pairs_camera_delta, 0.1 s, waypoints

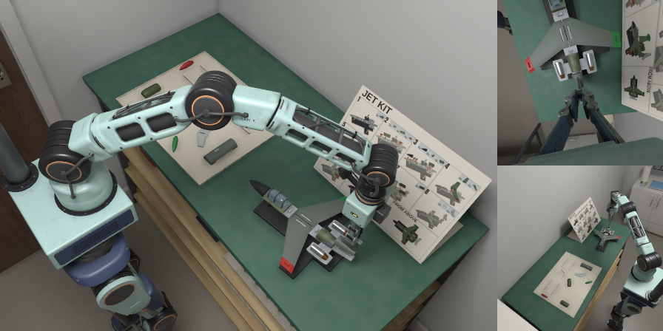R 258 169 1171, 0 60 80, 68 -58 44, 10. Base. Camera 1203, 0 -60 -80

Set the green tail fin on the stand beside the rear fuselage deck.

position x=+0 y=+3 z=+5 rotation rx=-0.3 ry=+0.2 rz=+0.8 grip=-2 | base forward=+0 left=-1 turn_left=+0.0
